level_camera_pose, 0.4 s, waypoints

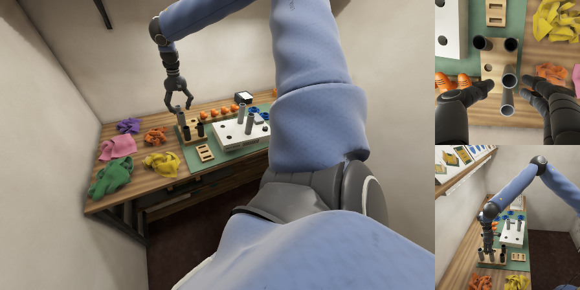R -208 424 733, 1 100 0, -92 1 -40, 53, tips 0 -38 176, 15 37 178, -15 37 178. Base. Head -46 44. Camera 629, 0 70 72, 100 0 0
R448606433501600500408501460053t500500500i500500500m500500500 B500500500 E500500

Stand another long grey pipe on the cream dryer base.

R448607433500600500408500460052
